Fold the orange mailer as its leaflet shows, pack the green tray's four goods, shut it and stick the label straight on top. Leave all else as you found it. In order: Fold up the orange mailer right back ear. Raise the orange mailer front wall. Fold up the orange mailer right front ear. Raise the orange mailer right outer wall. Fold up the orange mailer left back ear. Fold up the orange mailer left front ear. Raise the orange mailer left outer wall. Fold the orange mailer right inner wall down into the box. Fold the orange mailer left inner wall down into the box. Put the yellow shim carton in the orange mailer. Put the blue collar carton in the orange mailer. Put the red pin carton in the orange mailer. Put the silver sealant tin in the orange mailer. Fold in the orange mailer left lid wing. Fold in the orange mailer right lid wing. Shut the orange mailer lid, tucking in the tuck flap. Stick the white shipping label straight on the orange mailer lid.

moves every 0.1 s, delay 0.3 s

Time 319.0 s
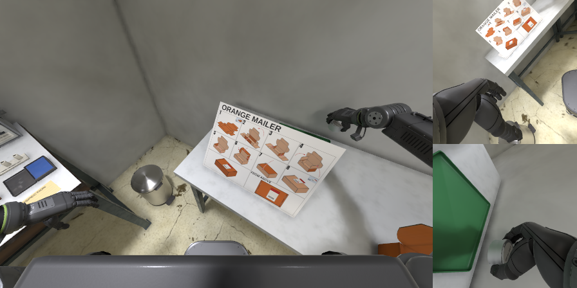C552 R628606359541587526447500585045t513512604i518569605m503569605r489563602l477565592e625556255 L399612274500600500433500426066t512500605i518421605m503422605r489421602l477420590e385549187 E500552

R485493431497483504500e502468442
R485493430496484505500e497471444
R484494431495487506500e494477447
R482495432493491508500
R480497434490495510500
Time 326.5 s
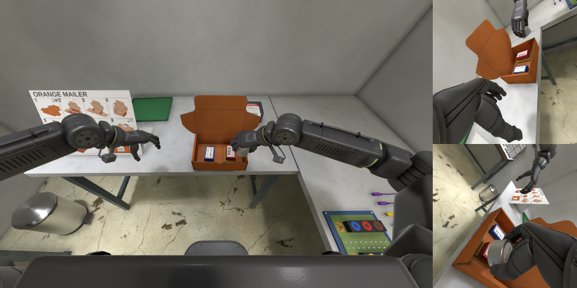C552 R519613335503595532401499513045t514511605i518569605m503569605r490564602l477565592e606569285 L435606325499600500430500429066t512500605i518421605m503422605r489421602l477420590e371550253 E500552

R443516522511493498500
R451527519510494499500
R468540512507496499500t499518497
R484546506
R495540501 L502499499
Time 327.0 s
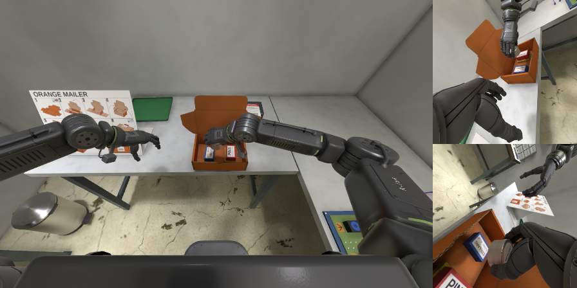C552 R494619346501588547400500503045t514511605i518569605m503569605r490564602l477565592e585576298 L435606325500600500430500429066t512500605i518421605m503422605r489421602l477420590e371550253 E500552

R500528499
R501517499
R501512499
R501507499
hold
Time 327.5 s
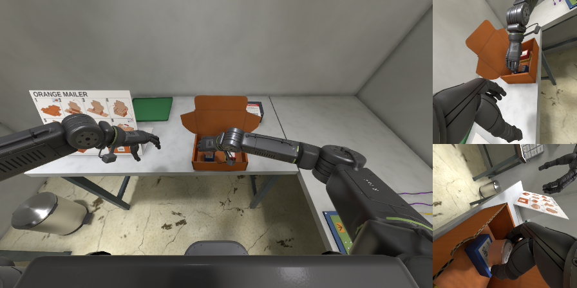C552 R489633348501587549400500502045t513511604i518569605m503569605r490564602l477565592e579583298 L435606325500600500430500429066t512500605i518421605m503422605r489421602l477420590e371550253 E500552

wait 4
L502499498
hold
hold
hold
Rt501514498i500492499m500495499
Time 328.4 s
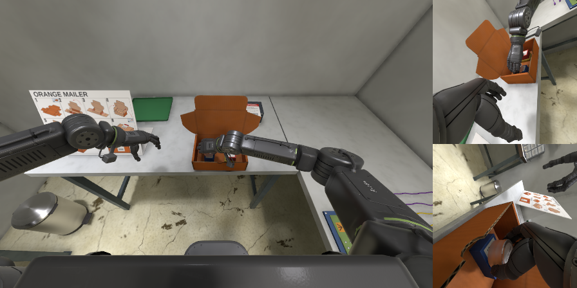C552 R489635348501587550400500502044t513512604i517569605m503569605r490564602l477565592e579585297 L436606325500600500430500429066t512500605i518421605m503422605r489421602l477420590e371551253 E500552

Rt500505500i500497500m500498500
Rt500499500i500501500m500501500r500501500l500501500
Rt500499500i500501500m500501500r500502500l500502500
Rt500498500i500502500m500502500r500503500l500503500
Rt500498500i500502500m500503500r500503500l500503500
Rt500494500i500506500m500505500r500507500l500506500
Rt500490500i500509500m500509500r500513500l500512498
Ri500507500m500507500r500512500
hold
Rl500502499
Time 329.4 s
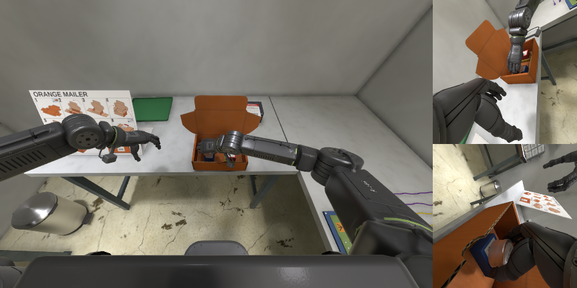C552 R489635348501587550400500502055t513506605i518574605m503574605r490570602l477572592e579585297 L436606325500600500430500429066t512500605i518421605m503422605r489421602l477420590e371551253 E500552

L501499499
R501497499
R501481499l499502499
R502465498500501501500
R505455496496505502500
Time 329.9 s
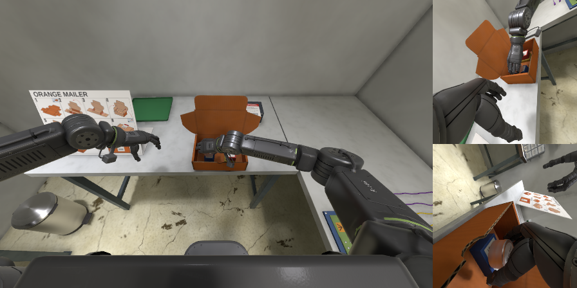C552 R489635348501587550400500502068t513499605i518579605m503580605r490580602l478578591e579585297 L436606325500600500430500429066t512500605i518421605m503422605r489421602l477420590e371551253 E500552

R509456493492509504500
R513466491489513505500
R514476489487515506500
R516485489486517507500
R516490489486517507500
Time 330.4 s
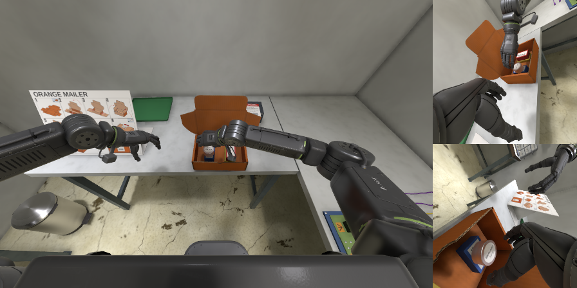C552 R491620346502590543401497510068t513499605i518579605m503580605r490580602l477578591e583579298 L436606325500600500430500429066t512500605i518421605m503422605r489421602l477420590e371551253 E500552

R516492489486517507500e513499493
R516493489486517507500
R516494489486517507500
R516494488486517507500
R517495488486517507500
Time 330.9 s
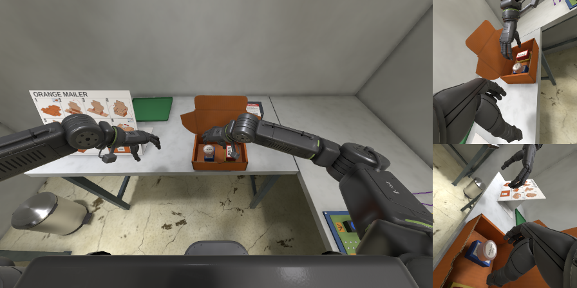C552 R498616341501597524407492535068t513499605i518579605m503580605r490580602l477578591e588579295 L436606325500600500430500429066t512500605i518421605m503422605r489421602l477420590e371551253 E500552

R515495489487515506500
R511496492491511504500
R506498495
hold
hold
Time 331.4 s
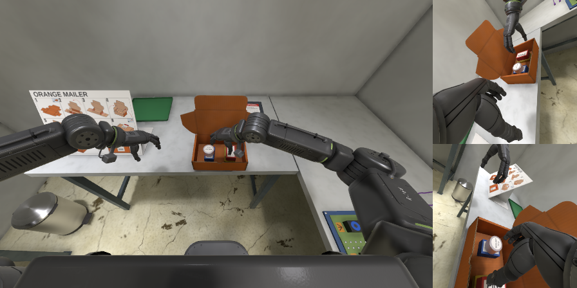C552 R503614337495600507417492556068t513499605i518579605m503580605r490580602l477578591e593579292 L436606325500600500430500429066t512500605i518421605m503422605r489421602l477420590e371551253 E500552

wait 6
Le501504500
Le501508499
Le501511499
Le501512499
Le501513499
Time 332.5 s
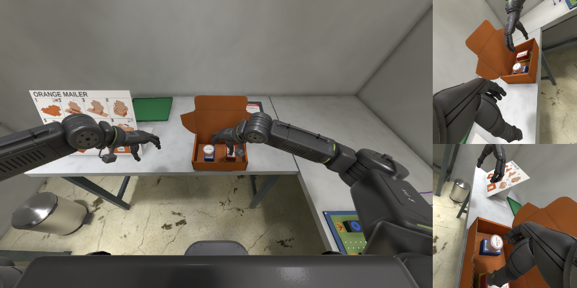C552 R504614336495600504419493558068t513499605i518579605m503580605r490580602l477578591e594579291 L436606325500600500430500429066t512500605i518421605m503422605r489421602l477420590e371551253 E500552

Le502515500
Le501516498
Le502517499
Le502519498
Le503522498
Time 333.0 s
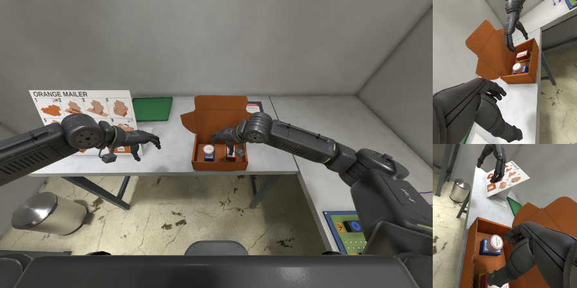C552 R504614336494600504419493558068t513499605i518579605m503580605r490580602l477578591e594579291 L436606325499600500430500429066t512500605i518421605m503422605r489421602l477420590e371556252 E500552

Le504525498
L500499499500500500500e506527499
Le505521499
hold
hold
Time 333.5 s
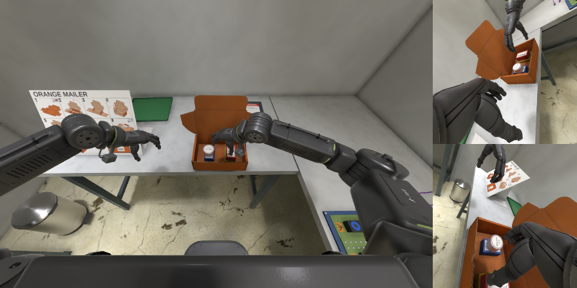C552 R504614336494600504419493558068t513499605i518579605m503580605r490580602l477578591e594579291 L436606325500600500430500429066t512500605i518421605m503422605r489421602l477420590e372563251 E500552

hold
hold
R501501497498505503500t500501500i500498500m500498500r500498500l500498501 L503499505498496494500i500502500m500502500r500501500l500501501
R499503495497511507500t500507500i500493500m500493500r500493500l500493501 L505499511495491489500t500496500i500505500m500505500r500505500l500504502
R498504494496515509500t500512500i500488500m500488500r500488500l500488501 L506499516494488485500i500505500m500505500
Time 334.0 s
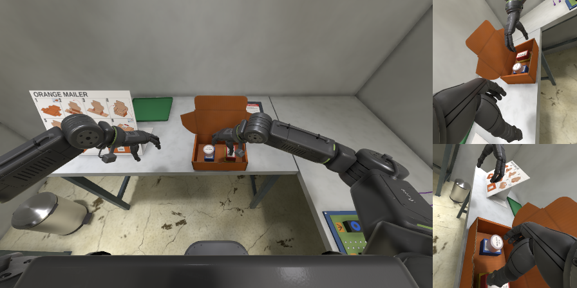C552 R504614336494600504419493558068t513499605i518579605m503580605r490580602l477578591e594579291 L436606325500600500430500429066t512500605i518421605m503422605r489421602l477420590e373569251 E500552

R498505494496516510500t500511500i500488500m500488500r500488500l499489500 L506500517493487484500i500505500m500505500r500505500l500504501
R498504494496516510500t500511500i500489500m500488500r500489500l499497500 L506500517493487483500t500496500i500505500m500505500r500505500l500505500
R498505493496516510500t500509500i500495500m500495500r500495500l500498500 L506500517493486483500t500496500l500503500
R498505493496516509500t500503500i500496500m500496500r500496500 L506500517493486483500l500500499
R498505493496516509500t500503500 L506500517493486483500t501500500l499498499
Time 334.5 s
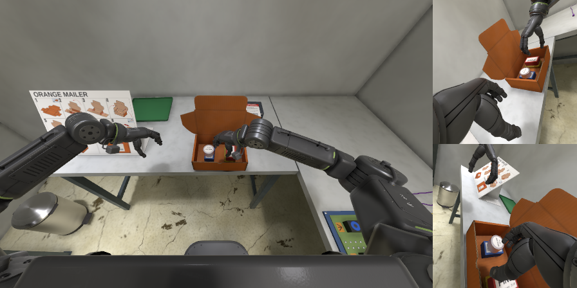C552 R503615334485599501431489571045t513510605i518567605m503567605r490568602l477565592e595583288 L438606330517598494440505420056t512496605i518427605m503427605r489427602l477427592e375572253 E500552

R498505493496516509500t500503499i500496499m500497499 L507500516494487483500t501495500i500504500m500502500l499497498
R498505494496516510500t500501500i500499500m500499500 L507500516494487483500t500499500i500501500m500500501l499495498
R497505493496516510500t500501500 L507501516493486483500t500496500i500502500m500501500l499497498
R497505493496516510500 L506501516493486484500t499500500i500498500m500499500l499498499
R497505493496516510500e496515489 L507500517493486484500l499498499
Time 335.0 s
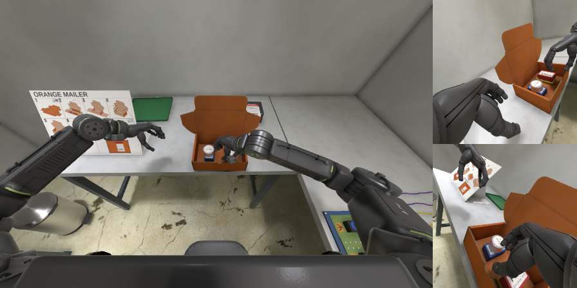C552 R501617332472596500451485586031t513517604i518560605m503561605r490563602l477564592e595590283 L441606338543590490459509409047t513491605i518432605m503431605r489430602l478431593e378578255 E500552

R498505494496515509500e496514489 L507500516493487484500t500501500l499497499
R499503495497511506500 L507500516494487483500
L507501516494486483500
R500500498 L506501516493486483500
L507501515493487484500
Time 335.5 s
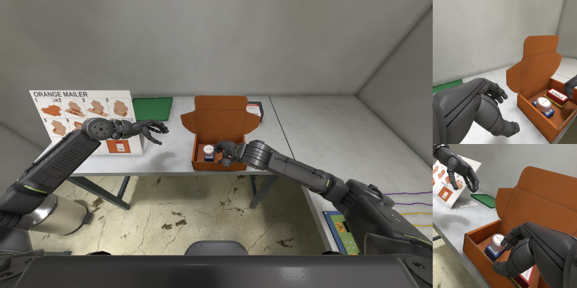C552 R500620330458591503476486596031t513517605i518561605m503561605r490562602l477564592e593597277 L445606346567574492482506402048t512491605i518430605m503430605r489430602l477431593e382585258 E500552

L505501510495491489500
hold
hold
hold
hold
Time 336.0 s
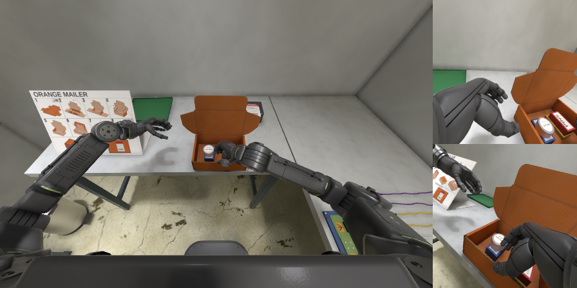C552 R499620329458591503478487597031t513517605i518561605m503561605r490562602l477564592e593598277 L447606351581559498497500400048t513491605i518430605m503430605r489430602l477431593e385589259 E500552

R501508499t500505500i500495500m500495500r500495500l500496500
R501517499
R500524499t500505500i500495500m500495500r500495500
R500526499t500504500i500495500m500495500r500495500l500496500
R500527498t500504500i500495500m500495500r500495500l500496500
R501526499t500504500i500495500m500495500r500495500l500496500
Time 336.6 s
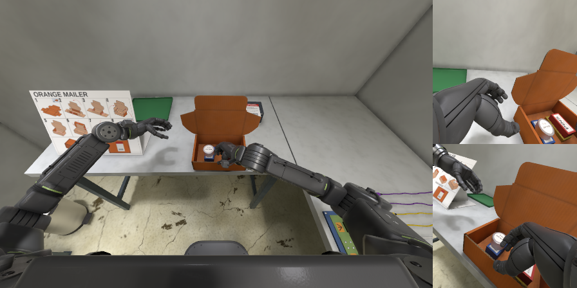C552 R499623329458591503478487597023t513521605i518557605m503557605r490558602l477561592e592599275 L447606352581559498498500400048t513491605i518430605m503430605r489430602l477431593e385590259 E500552

R501518499t500504500i500495500m500494500r500495500l500495500
Rt500504500i500495500m500494500r500495500l500495500
Rt500504500i500494500m500494500r500495500l500494500
Rt500505500i500494500m500494500r500495500l500494500
Rt500505500i500494500m500495500r500495500l500494500
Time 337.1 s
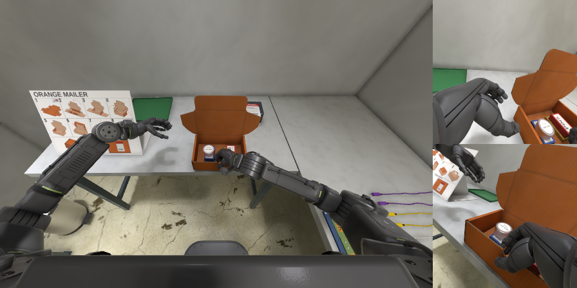C552 R499633329458591503478487596012t513526605i518551606m503551606r490552602l477556592e592602272 L447606352581559498498500400048t513491605i518430605m503430605r489430602l477431593e385590259 E500552

Rr500495500l500494500 L501499503
Rt501513495i499492496m501497498r500493500l500492500 L503501522
R501500500t503525487i498485492m501494496 L505503543
R500500508t504533479i498480488m501492494 L508506559
R500499516t504532481i497480489 L510509565
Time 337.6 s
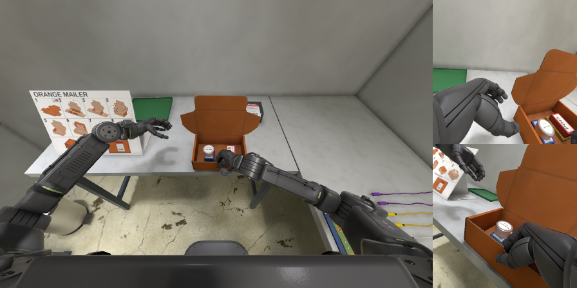C552 R499633329458591503478486597000t513531605i518545606m503542606r490544602l477547592e592603272 L447606352581559498498500400048t513491605i518430605m503430605r489430602l477431593e385590259 E500552

R500499515t502532481i494479489 L512513566
R501501508t502530482m501491495r501494497 L513516561
Ri498478489 L511512542
hold
L503502506
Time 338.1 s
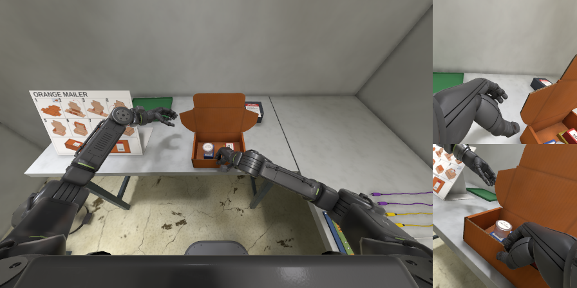C552 R499634333458591503478487597000t515534603i518545605m503542604r489539603l477540592e590602274 L450609375581558498498499400048t513491605i518430605m503430605r489430602l477431593e400592279 E500552

hold
R500501499500500500500
hold
L504500498500499500500
L510502496500498500500
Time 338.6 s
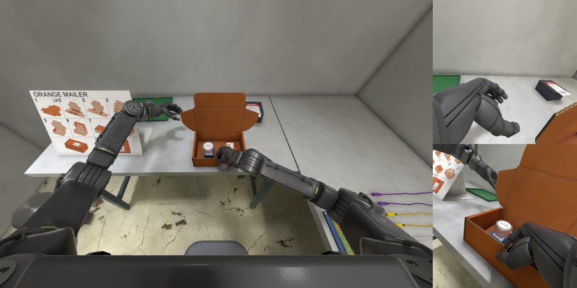C552 R499634334458591503477486596000t514534603i517545606m502541604r489538602l477540592e590602274 L452613386581559498498500400048t513491605i518430605m503430605r489430602l477431593e410590288 E500552

L516503495500497500500
Rt501530482i498478488m502492496r502495497 L521502496
L520500492
L513499484
L507499476
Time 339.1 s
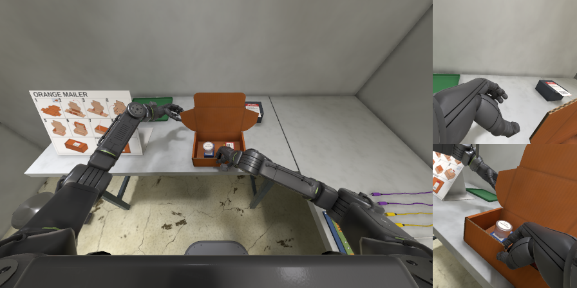C552 R499634334457590503477486596000t514534603i518545606m502541604r489538602l477540592e590602274 L456614385581559500501500400048t513491605i518430605m503430605r489430602l477431593e410592287 E500552

L504498472
L507498471e482505481
L511498473
L516497476
L521497479
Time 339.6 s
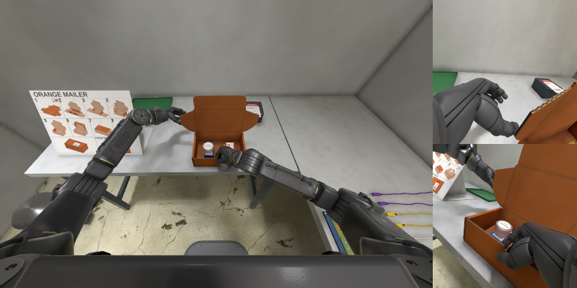C552 R499634334457590503477486596000t514534603i518544606m502541604r489538602l477540592e590602274 L460614376581559501501500400047t512490605i518430605m503430605r489430602l477431593e405595280 E500552

L524496484t502504500
L527494490t504505500
L524494495t505506500
L516496498
L508498499t506505500
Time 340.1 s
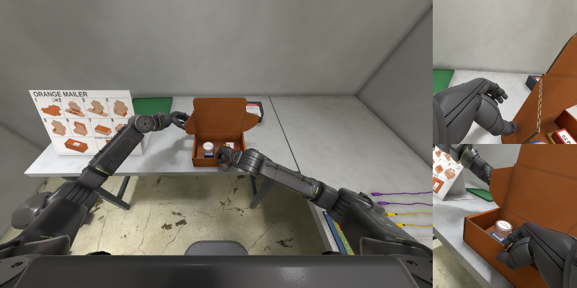C552 R499634334458590503477486596000t514534603i518544606m502541604r489538602l477540592e590602274 L468612369581559501501500400046t509488604i518430605m503430605r489430602l477431593e403597277 E500552

Rt500530482i497477488
hold
Lt504501500
hold
L502499499t501497500i500503500m500503500r500503500l500496499
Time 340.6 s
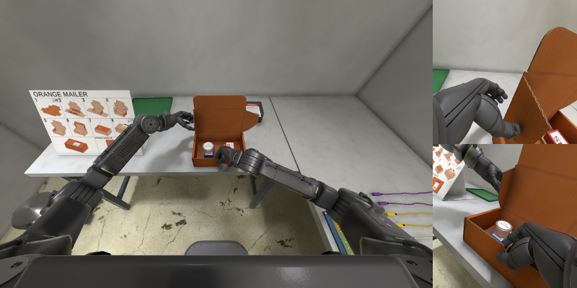C552 R499634334457590503477486596000t514534603i518544606m502541604r489538602l477540592e590602274 L472611368581559501501500400051t513493604i518430605m503430605r489430602l477431593e404597278 E500552

L508498498t500494500i500505500m500505500r500505500l500499499
L515497496t499494500i500505500m500505500r500505500l500499499
L521497496t500494500i500505500m500505500r500505500l500500499
L523497498t500495500i500505500m500505500r500505500l499498498
L524498500t501496500i500505500m500505500r500505500
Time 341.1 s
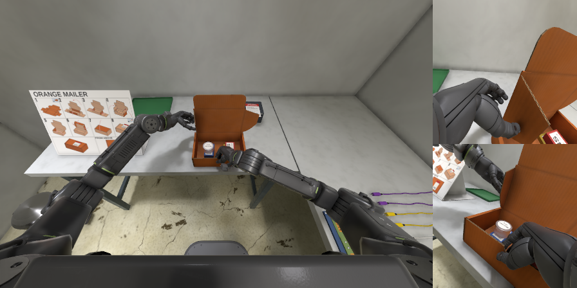C552 R499634334457590503477486596000t514534603i518544606m502541604r489538602l477540592e590602274 L473611368581559501501500400045t513491604i518434605m503434605r489433602l478430593e404597278 E500552

L523498502t502501501i500505500m500505500r500505500l499494498
Rt499530483i497477487r502494497 L516499502i500505500m500505500r500505500
L509499501i500505500m500505500r500505500l500496500
Li500505500m500505500r500505500
Lt501495500i500501500m500501500r500505500l500501500
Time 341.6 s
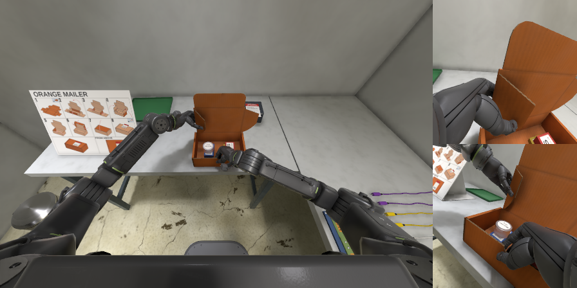C552 R499634334457590503477486596000t514534604i518544606m502541604r489538602l477540592e590602274 L482610368581559500501500400034t511487604i517441605m503441605r489441602l477427592e409598280 E500552

Lt502486498i500504499m500501499r500502499
Lt503478495i500507497m500502498r500503499l500501500
Lt503478495i500509497m500504498r501504499l500501500
Lt501487497i500511497m500508498r501504499
Lt500497499i500507498m500506499
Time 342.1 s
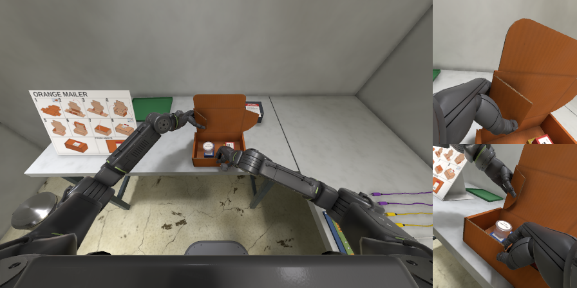C552 R499634334457590503477486596000t513533604i518544606m502541604r490537602l477540592e590602274 L483610369581559501501500400026t512484604i518445605m503444605r489445602l477426592e410599281 E500552

L500499499t499498500i500507499m500505500r500503499l500501500
Li499506499m501505499r499500500
hold
Lt499495499i499507498m500505499l500501500
Lt499494499m500505499
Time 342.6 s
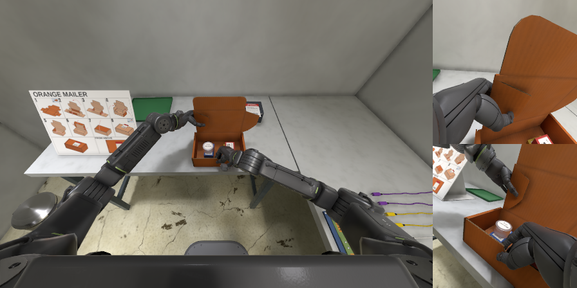C552 R499634334457590503477486596000t513533604i518544606m502540604r490537602l477540592e590602274 L483610369581559501501500400008t513472603i518452604m503451604r490449601l477428592e410599281 E500552

Li500506498
Lt499493498i500507498m500505498r501500500l500501500
Lt500496499i500503499m500502499
L500499499t500500499i499500500m500499500r499500500l500499500
Ri497476486m502493497 L499499500t500501500i500499500r499499500l500498500
Lt500502500i500498500m500498500r499498500l500498500
L498500499t500502500i500498500m500498500r500497500
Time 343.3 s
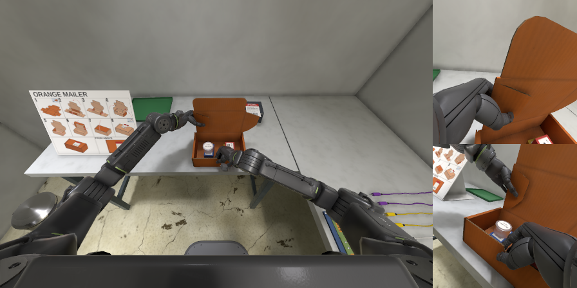C552 R499634334457590503477486596000t513533604i518544606m502540604r490537602l477540592e590602274 L483610369581559501501500400006t512472603i517454604m503452604r490448601l477429592e410599281 E500552

L498500499t500502500i500498500m500498500r500496500l500496499
L497500499t500510501i500488500m500488500r500491500l501494499
L495500499t500518500i500480499m500484499r500488501l501491497
L492499499t501521500i501478499m500481499r501487501l501493497
L489499498t501518499i501489500m500490500l500495498
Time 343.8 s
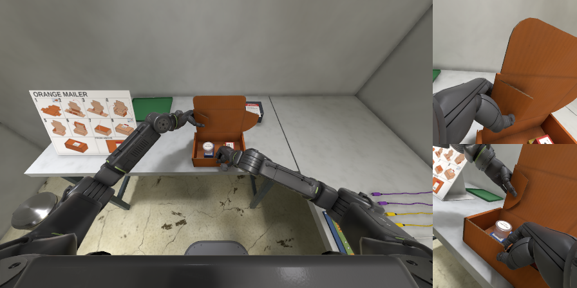C552 R499634334457590503477486596000t513533604i518544606m502540605r490537602l477540592e590602274 L482610369581559501501500400016t512477603i517449605m503448605r489445601l476425591e410599281 E500552

L485499498t502512500i500498501l500498499
L481499497t501506500m500501501l500501501
Rt498531482r502494496 L475499497t501502500i500502500l500503501
L470500497t500494501l500504502
L465500495t499492501l500504502
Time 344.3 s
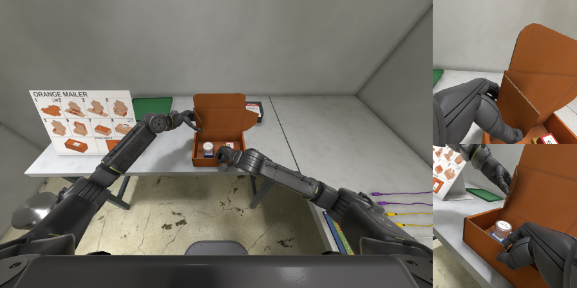C552 R499634334457590503477486596000t513533604i518544606m502540605r490537602l477540592e590602274 L477610369581559501501500400061t513503604i517429605m503430605r490430602l477417588e407598279 E500552

Rr500496497 L460500492t499491501l500502501
L458497482501501503500t500492500l500503501
L460493468504503509500t500495500l500503501e463483471
L472492453505505514500l499501500
L490492442506507518500l499501500
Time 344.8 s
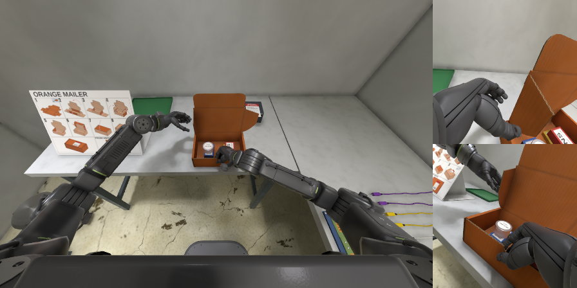C552 R499634334457590503477486596000t513533604i518544606m502540605r491538602l477540592e590602274 L464611367581559501501500400052t512495605i518430605m503431605r490430602l477422591e401596275 E500552

R501501499 L506495437506508519500l499501500
L517497435506508519500l500503500
L518498446504507515500l501503500
L513498465
hold
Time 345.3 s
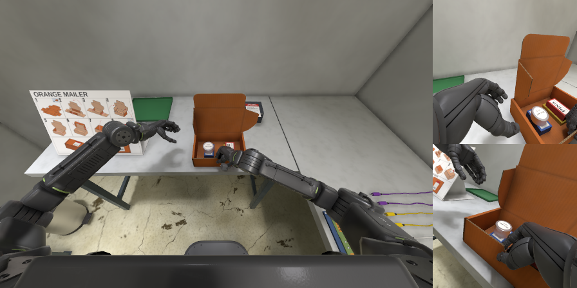C552 R499634334457590503477486596000t513533604i518544606m502540605r490538601l477540592e590602274 L457609344564577501492508401048t513491605i518430605m503431605r490430602l476426591e384587259 E500552

L503499495500501501500
hold
Ri498475486m502492496
Rt498524488i498481490m502494496r501497498 Lt500498500i500503500m500503500r500503500l500504500
Rt499509497i499493497m501498499r500499499 Lt500492500i500509500m500509500r500508500l500510500
Rt500499500i501500500m500501500r500501500l500501500 Lt500489500i500512500m500512500r500512500l500512500
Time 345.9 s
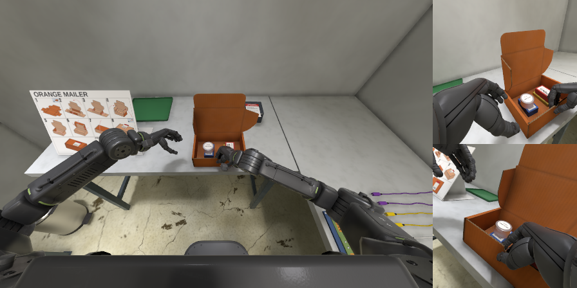C552 R499634334457590503478486596000t513533604i518544606m502540605r490538601l477540592e590602275 L460608335558581500487509401048t513491605i518430605m503431605r490430602l477428591e382586256 E500552

Rt500499500i501501500m500501500r500501500l500502500 Lt500489500i500510500m500505500r500505500l500506500
Rt500498500i500502500m499502500r500502500l500503500 Lt500496500i500504500m500505500r500506500l500504500
Ri500502500m499502500r500503500l500503500 Lt500496500i500502500
Rt499495500i500506500m499507500r500505500l500506500 Lt500496499i500502500
Rt499489500i500511499m500515501r499515501l499515500 Lt500498500i500501500
Rt499485500i500515499m501519501r499518502l499518500
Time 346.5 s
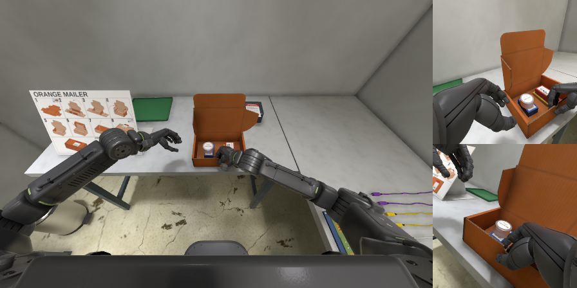C552 R499634334458591503477486596001t514531604i518546606m502542605r490539601l477542592e590602274 L460608335558581500487509401026t513480605i518443605m503441605r490440602l477440592e382586256 E500552

Rt500483500i500517499m501517500r500523501l499517500
Rt500487500i500514500m502514499r501515500l499514500
Rt500493500r501510499l500511499
Rm501504500r500505499
hold
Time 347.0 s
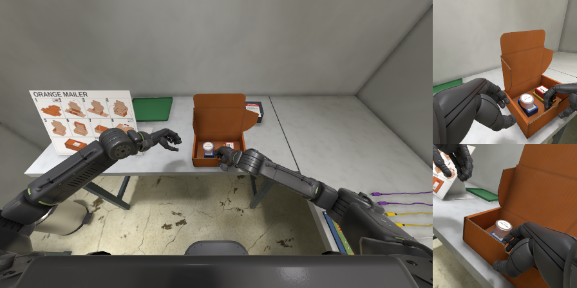C552 R499634334458591503477486596038t513514604i518564605m502563605r489563603l476563592e590602274 L460608335558581500487509401022t513478605i518444605m503443605r490443602l477441592e382585256 E500552

hold
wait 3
R501497499
R501482499500499500500e504492507
R504466499500498501500e509484511
R517459503498499505500e520477507
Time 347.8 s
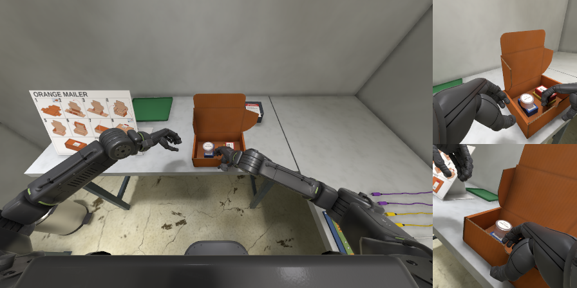C552 R499634334458591503477486596048t513509604i518570605m503569605r490570602l477572591e590602274 L460608335558581500487509401022t513478605i518444605m503443605r490443602l477441592e382585256 E500552

R534461508497502509500e532473497
R551471513495504513500
R561479515493506516500 L505500498
R567485517492507518500 L522504498501501503500
R568486517493507518500 L543509497503502505500
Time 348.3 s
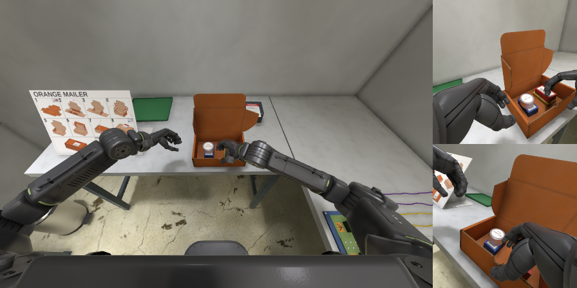C552 R504623335454589501478487597048t513509604i518570605m503569605r490570602l477572591e596596276 L460608335558581500487509401022t513478605i518444605m503443605r490443602l477441592e382585256 E500552

R569487518493507518500 L558512497504503507500
R569486519493508518500 L565513497504503508500
R567486523493508518500 L566513497504504508500
R562486528494508517500 L566513497504504508500
R545487541496506512500 L566513496504504507500
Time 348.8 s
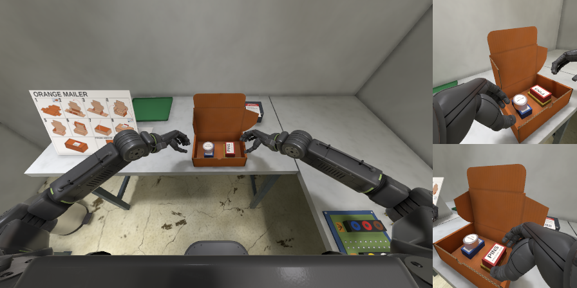C552 R532614343432573497490494599048t513509604i518570605m503569605r490570602l477572591e616578264 L473612335554584501484511402022t513478605i518444605m503443605r490443602l477441592e393596264 E500552

R528489553498503507500 L562514497504503507500
R511493563 L543518497
R501499567 L522522498
R493507567e451512558 L506526498e505506494
R488513561e446506557 L500527498
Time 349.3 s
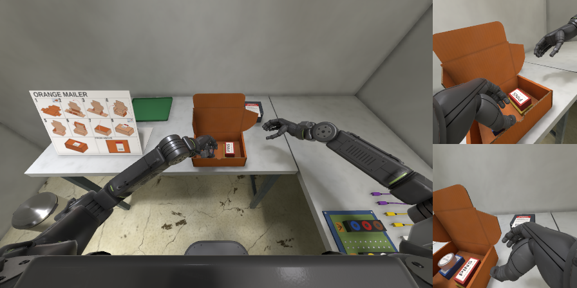C552 R552609357420560499499500600048t513509604i518570605m503569605r490570602l477572591e615577265 L497617334545589502478513403022t513478605i518444605m503443605r490443602l477441592e411606274 E500552

R488511542 L499528498
R491507521 L499527499
L500519498
hold
hold
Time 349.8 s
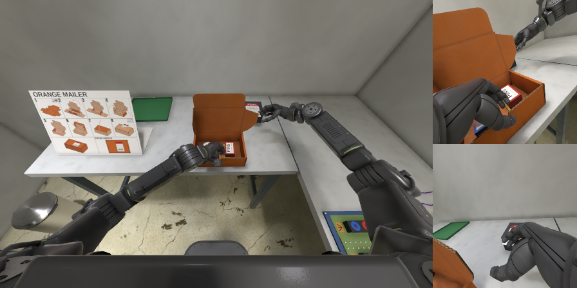C552 R552612384419558499498500600048t513509604i518570605m503569605r490570602l477572591e595583287 L504629334543590503478514404022t513478605i518444605m503443605r490443602l477441592e416610270 E500552

R498499499500500500500 L499500500
hold
hold
hold
hold
